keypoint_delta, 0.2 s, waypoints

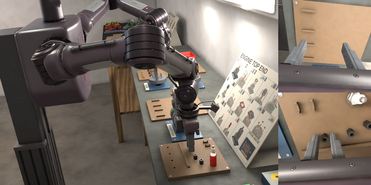R 117 606 951, 0 100 0, 2 0 -100, 21. L 69 501 1372, 0 100 0, 100 0 9, 69. Base. Camera 630, -4 38 93, 99 11 0

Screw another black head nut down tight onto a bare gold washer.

R500500500501499479500500521 L500500500500500500500500501 B500500500
